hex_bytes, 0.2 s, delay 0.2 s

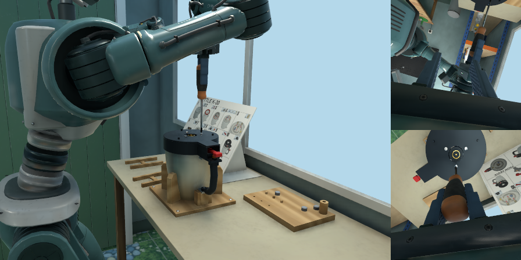R 22 58 961, 0 100 0, -18 0 98, 29. L -100 -22 1105, 24 46 -85, 95 9 31, 46. Base. Camera 1207, 0 21 98, 100 -1 0

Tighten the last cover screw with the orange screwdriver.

8098037F98018052AEFF680080080080080080093C800800800
